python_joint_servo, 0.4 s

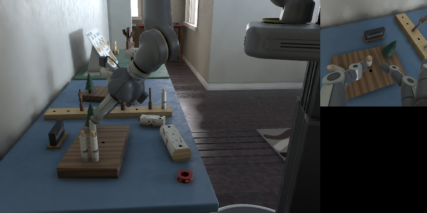R joints 3 66 49 123 75 -82 67, 547 267 129, 65 -5 -76, -3 -100 4, 31, tips 0 -28 176, 30 120 161, 0 26 178, -30 122 160. Torso joints 901. Camera 164 927 438, 28 -89 -36, -96 -30 0
arm.servo_j([0.052, 1.146, 0.859, 2.148, 1.317, -1.423, 1.175])
arm.gripper.move(0.031)
arm.move_thumb(0.000, -0.028, 0.176)
arm.move_index(0.030, 0.120, 0.161)
arm.move_middle(0.000, 0.026, 0.178)
arm.move_ring(-0.030, 0.122, 0.160)
torso.move(0.901)

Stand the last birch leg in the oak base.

arm.servo_j([0.283, 1.041, 0.884, 2.361, 1.185, -1.361, 1.146])
arm.move_index(0.030, 0.125, 0.156)
arm.move_ring(-0.030, 0.125, 0.157)
torso.move(0.902)
